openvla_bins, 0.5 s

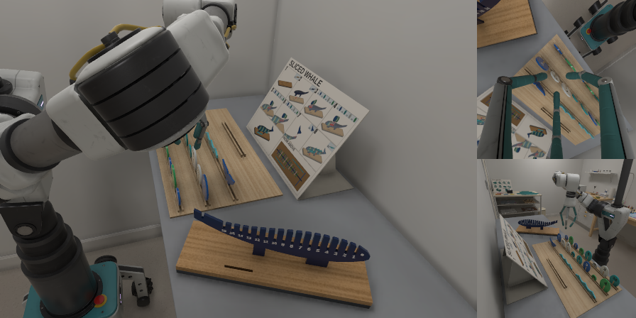R -121 -48 750, -5 81 58, -62 -48 62, 46, tips 0 -29 199, 26 15 200, -25 15 200. Base. Camera 1429, 5 -81 -59

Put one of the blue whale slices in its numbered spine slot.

88 136 181 130 111 116 67 128 128 128 128 128 128 128 128 128 128 128 128
